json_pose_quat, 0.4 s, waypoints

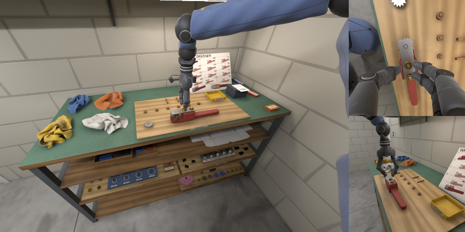R 754 -145 126, 0 0 -100, 100 -5 0, 25, tips 0 -24 177, 15 23 178, -15 23 178. Camera 143 -15 511, 79 -9 -60, -12 -99 0
{"arm": {"position": [0.754, -0.145, 0.126], "rotation": [0.002, 0.726, 0.687, 0.000], "gripper": 0.025, "thumb": [0.000, -0.024, 0.177], "index": [0.015, 0.023, 0.178], "middle": [-0.015, 0.023, 0.178]}}

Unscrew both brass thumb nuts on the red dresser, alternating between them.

{"arm": {"position": [0.754, -0.144, 0.102], "rotation": [0.003, 0.750, 0.662, 0.001]}}
